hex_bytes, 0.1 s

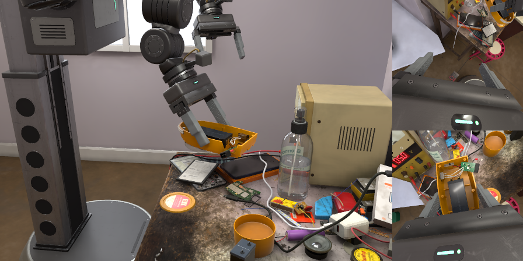R 36 293 714, 51 80 -32, -53 0 -85, 83. L 73 199 1055, 22 79 -58, -93 0 -36, 110. Camera 412, 0 38 93, 100 0 0

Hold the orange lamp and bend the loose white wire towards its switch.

83388882D7907F38B1572800800800800800800000
